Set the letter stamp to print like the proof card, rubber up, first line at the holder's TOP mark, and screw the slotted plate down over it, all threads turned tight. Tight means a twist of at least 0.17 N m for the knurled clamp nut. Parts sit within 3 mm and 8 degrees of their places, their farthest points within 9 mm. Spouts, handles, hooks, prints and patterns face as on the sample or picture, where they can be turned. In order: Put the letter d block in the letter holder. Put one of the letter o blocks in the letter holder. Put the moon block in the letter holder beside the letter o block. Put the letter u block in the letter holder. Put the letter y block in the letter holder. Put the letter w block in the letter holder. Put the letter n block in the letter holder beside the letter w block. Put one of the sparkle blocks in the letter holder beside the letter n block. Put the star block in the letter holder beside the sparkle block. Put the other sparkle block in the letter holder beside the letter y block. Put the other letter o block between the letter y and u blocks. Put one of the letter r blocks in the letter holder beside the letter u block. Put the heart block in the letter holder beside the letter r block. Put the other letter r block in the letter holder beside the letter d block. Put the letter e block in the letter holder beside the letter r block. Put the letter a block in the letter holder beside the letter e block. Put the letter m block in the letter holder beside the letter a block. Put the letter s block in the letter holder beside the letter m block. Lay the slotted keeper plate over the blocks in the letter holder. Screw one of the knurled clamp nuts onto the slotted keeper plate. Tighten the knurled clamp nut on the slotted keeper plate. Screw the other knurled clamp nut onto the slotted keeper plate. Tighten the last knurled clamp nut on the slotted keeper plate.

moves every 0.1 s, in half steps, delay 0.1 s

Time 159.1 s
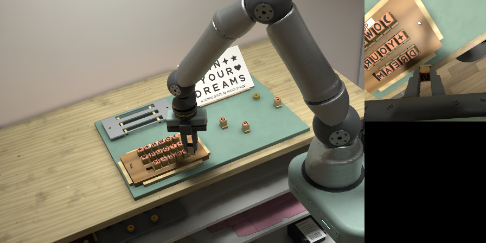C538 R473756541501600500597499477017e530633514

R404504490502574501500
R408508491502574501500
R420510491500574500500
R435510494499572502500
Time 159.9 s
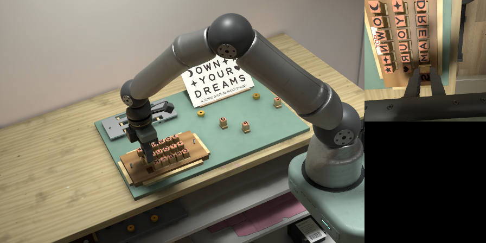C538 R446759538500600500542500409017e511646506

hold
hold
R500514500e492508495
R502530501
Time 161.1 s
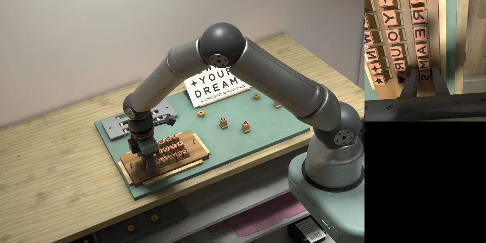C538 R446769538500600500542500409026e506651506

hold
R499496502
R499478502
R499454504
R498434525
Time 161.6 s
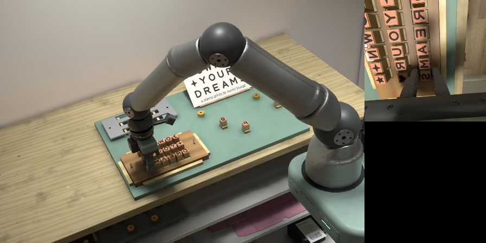C538 R446766538500600500542500409026e509649506

R494430553500500500540
R489450583498500499540
R486476603498500499540
R483498611500500500527
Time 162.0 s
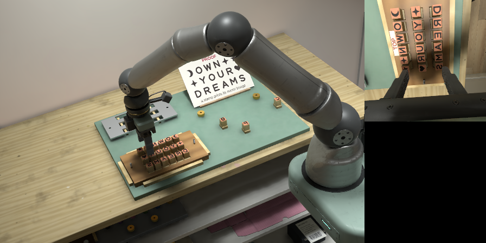C538 R443753555500600500541500409087e509648514

R484510609e468540553
R485520607
R485528607
R486534606
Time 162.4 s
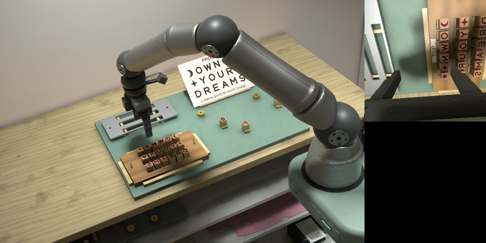C538 R440756576500600500542500409093e502658527

R486538603
R487540589
R490538574
R494530553
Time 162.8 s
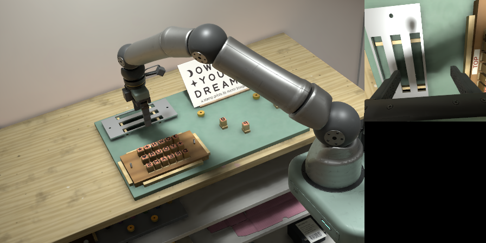C538 R437765597501600500542499409093e497672542

R494522534
R497510515
hold
R500500500
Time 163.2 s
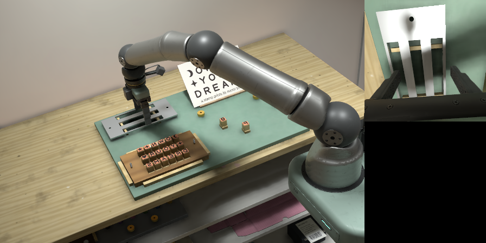C538 R436768604500600500542500409093e496676545

hold
R500502500
R500510500
R500520500
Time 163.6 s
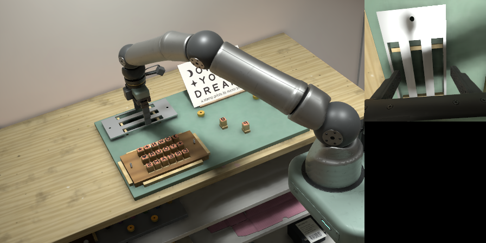C538 R436769604500600500542500409093e496676545

R500520500
R500510500
hold
hold
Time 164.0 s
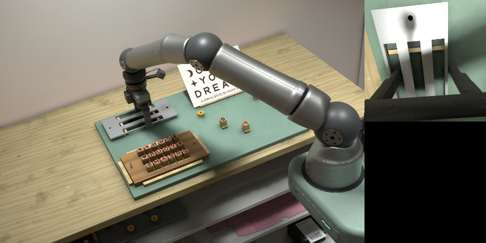C538 R436772604500600500542500409093e496678546

R500500500500500500460
R500500500500500500460
R500500500500500500460
R500500500500500500490
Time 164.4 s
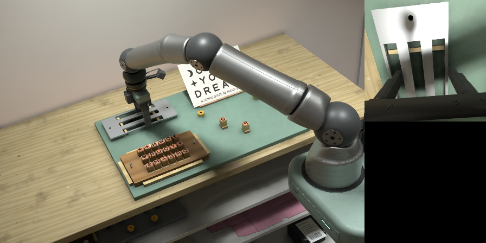C538 R436772604500600500542500409084e496678546

R500490500500500500490
R501472498500500500490
R508454484
R517448459e515444459
R524456437e517436444
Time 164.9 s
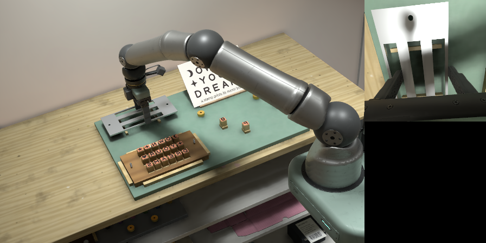C538 R438764599500600500541500409084e498670541

R531472427
R536486423
R535492420
R533496419
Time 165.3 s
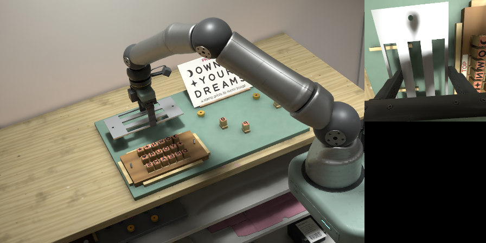C538 R445760585500600500541500409084e504657529

R534500422
R534504422
R534504422
R533506424
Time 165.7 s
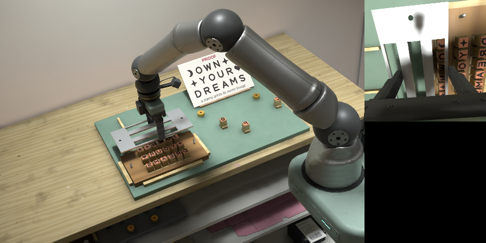C538 R453761565500600500541500409084e510648520

R530506429
R524506441e517482466
R517504459
R510502478
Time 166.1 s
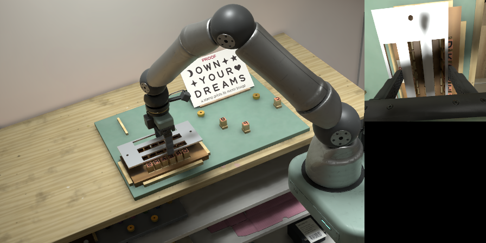C538 R458762553500600500542500409084e514644513

hold
R501498498
hold
hold
R500504500
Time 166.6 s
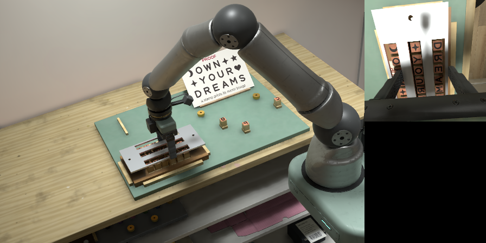C538 R459763551500600500542500409084e515644512

R500508500
R500508500
R500506500502500501500
R500504500505500503500
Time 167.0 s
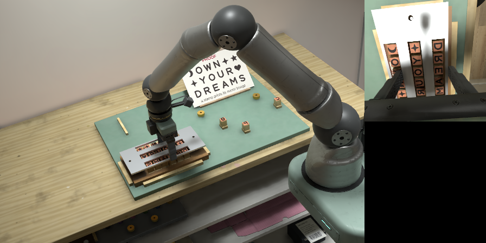C538 R459765551500600500542500409084e514645512

R500504500509500504500
R500504500513500506500
R500504500515500507500
R500504500515500507500
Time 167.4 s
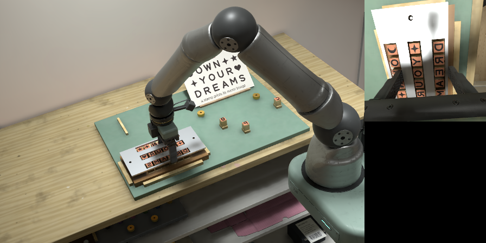C538 R459766551496599509541510410084e514644509

R500506500516500508500
R500506500517500506500
R500504500514500504500
R500502500508500503500
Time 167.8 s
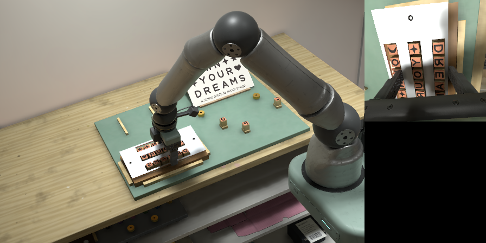C538 R459767551491597520541522411084e514644502

hold
hold
hold
R500500500500500500510
hold
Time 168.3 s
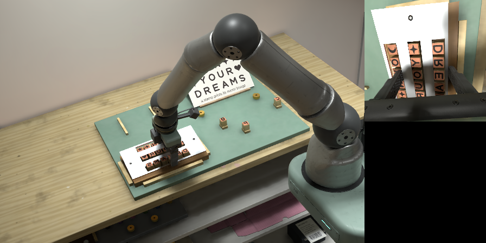C538 R459767552491597522540524412094e514644502

R500498500500500500506
R501496498
R502490497
R503480495
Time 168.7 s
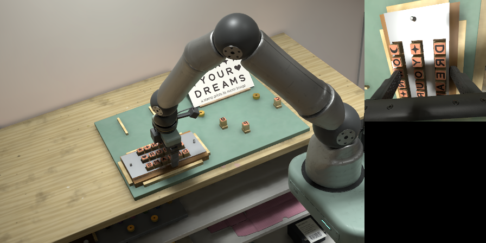C538 R459766551491597522540523412092e515644501

R507474500500498500500
R516476513498492499500
R534480532496486495460
R554484552495480492460
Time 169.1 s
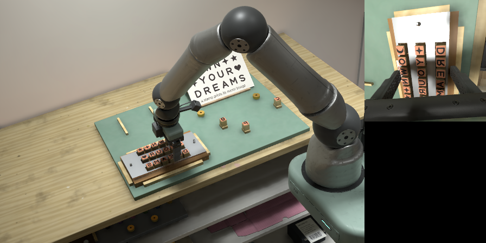C538 R463761554491598520546522414083e520640505

R567488565497476493460
R572494569497474493483
R574496570495474492500
R573500571495474492500e526490552
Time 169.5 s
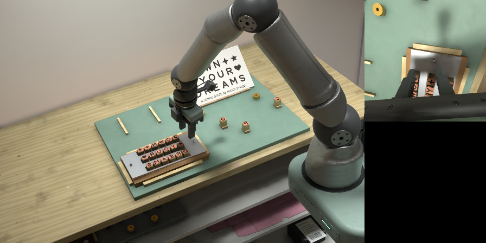C538 R479759569493599515563516424036e528635518

R573502571495474492500
R574504570494476494500
R575506572494476494500
R573506571496474495500
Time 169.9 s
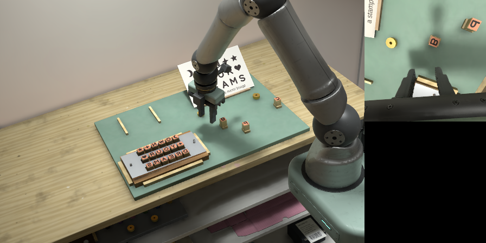C538 R497760587495599510578510439036e533634530

R571508570496474495500
R574508570494474494500
R574510570494474494500
R573512571495474497500
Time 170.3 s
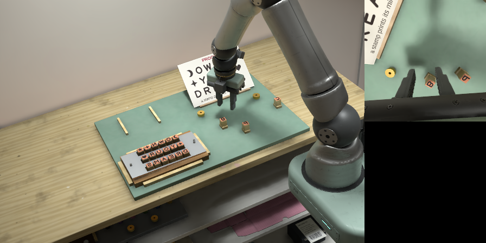C538 R511762601498600506588505453036e538636543

R571514570495474497500
R572514569495474497500e516522556
R566514564495478497500
R557514556497482498500
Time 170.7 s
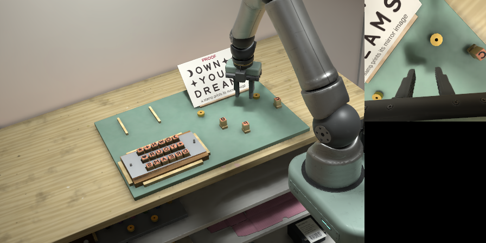C538 R526765616499600501595501470036e542641555

R544512543498488499500
R531508530
R518504516
hold
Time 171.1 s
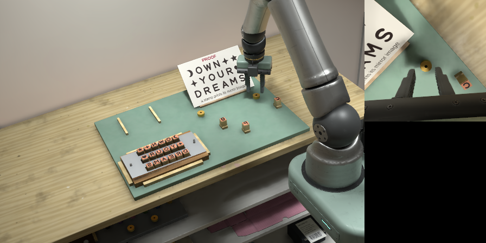C538 R534767623500600500597500476036e545643561

R502500501
hold
hold
R500512500
R498526499
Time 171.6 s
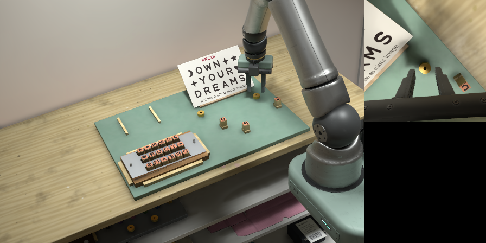C538 R534769624500600500597500475036e545644562

R500530500
R500526500
R500516500e506508513
R500508500e511502509
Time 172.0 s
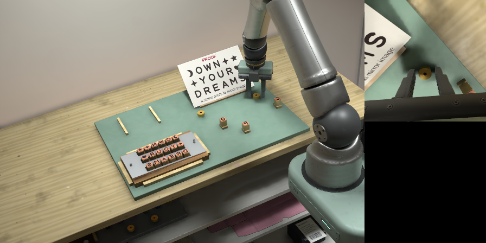C538 R534774623500600500597500475036e545646565

Re507500504
hold
hold
R500500500500500500492
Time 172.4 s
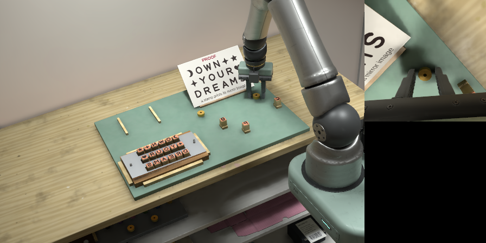C538 R534774624500600500597500475036e545646566

hold
R498500499500500500492
hold
R500500500500500500492
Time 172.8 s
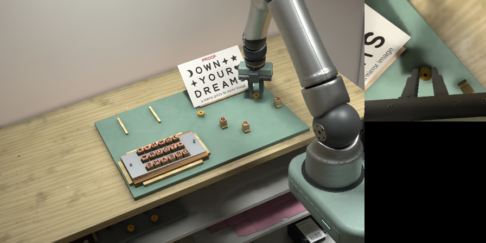C538 R534774623500600500597500475023e545646566

hold
R500496500
R498480499
R494462494
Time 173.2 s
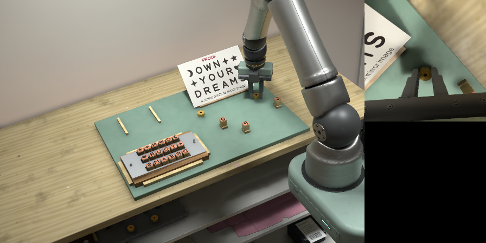C538 R534772623500600500597500475022e546645565

R475450472500492500500
R452448450500482500500
R437460433500474500500
R429476425498466499500
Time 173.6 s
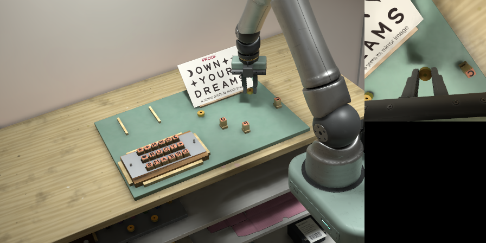C538 R523761611500600500600500491022e546638554

R427488422498464499500
R427494422500464500500
R429498423500462500500
R426500423500462500500
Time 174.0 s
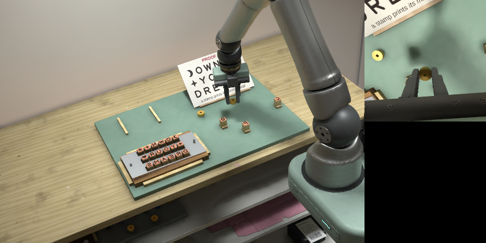C538 R507760594500600500598500520022e543635545

R426504423500464500500
R426504423499464502500
R427506422499462502500
R429508423500464500500
